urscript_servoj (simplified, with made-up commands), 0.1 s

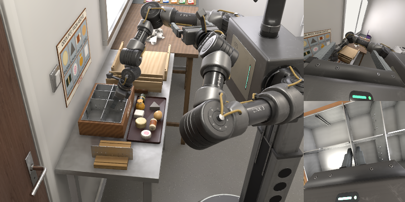R joints 91 38 -125 97 -47 -29 -19, 596 -336 73, 43 -12 -90, -27 -96 0, 14. L joints 99 31 -56 143 -37 -17 -52, 322 -52 595, 9 -99 -7, -100 -9 -2, 110. Torso joints 846. Base. Camera 633 1022 1068, -13 -80 -58, -99 16 1
right: servoj([1.5841, 0.6677, -2.1765, 1.6995, -0.8273, -0.4997, -0.3306])
right: rq_move(223)
left: servoj([1.7267, 0.5358, -0.9778, 2.5009, -0.6388, -0.3003, -0.9114])
left: rq_move(0)
set_torso([0.846])
set_base([0.000, 0.000, 0.0000])

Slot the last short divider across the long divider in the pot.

right: servoj([1.6456, 0.6857, -2.1556, 1.7509, -0.8986, -0.4773, -0.2938])
left: servoj([1.7279, 0.5360, -0.9776, 2.5026, -0.6391, -0.3014, -0.9095])
